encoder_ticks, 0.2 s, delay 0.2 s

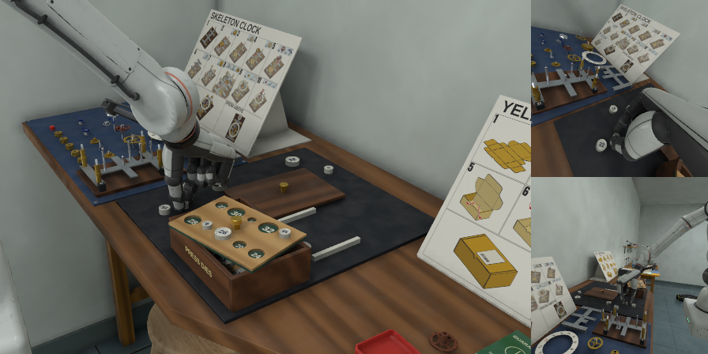R joints -2 6 132 55 35 -92, 512 145 29, -10 15 -98, 82 58 0, 0, tips 21 50 176, 23 81 179, 9 62 96, -14 57 86, -30 57 78. Torso joints 469. Base. Camera 178 -754 555, 44 78 -45, 87 -49 1
2026,2112,3546,2675,2444,996,0,21,50,176,23,81,179,9,62,96,-14,57,86,-30,57,78,469,0,0,2048

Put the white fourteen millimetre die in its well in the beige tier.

2046,2076,3521,2568,2506,1054,0,21,54,176,23,76,177,9,62,95,-14,59,85,-30,57,78,469,0,0,2048
